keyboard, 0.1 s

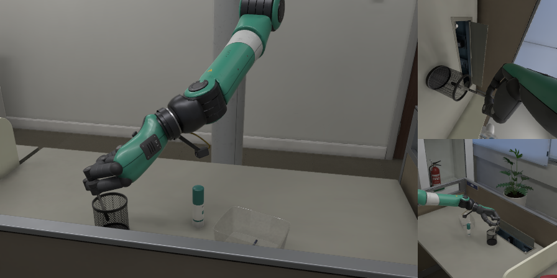R -227 377 690, -89 40 21, -18 10 -98, 0, tips 25 47 133, 28 66 136, 9 56 79. Camera 525, 0 40 92, 100 -1 0

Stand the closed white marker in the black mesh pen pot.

> f7 s1
